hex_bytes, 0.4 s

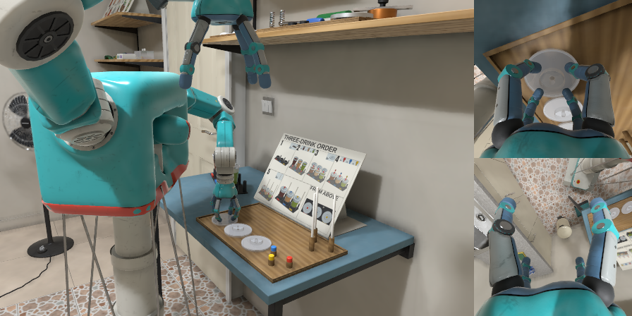R -20 22 530, 0 100 0, 62 0 78, 126, tips 0 -73 123, 72 0 123, 0 72 123, -72 0 123. L -40 521 1182, 0 100 1, 51 0 86, 52, tips 0 33 123, 32 0 123, 0 -32 123, -32 0 123. Base. Camera 549, 0 25 97, 100 0 0

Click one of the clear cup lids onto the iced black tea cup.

8008008008008008000008008008008008008008008008008008008008078017AE800800800BFC8007647FC7728007F68008957F488F8007F1800800800
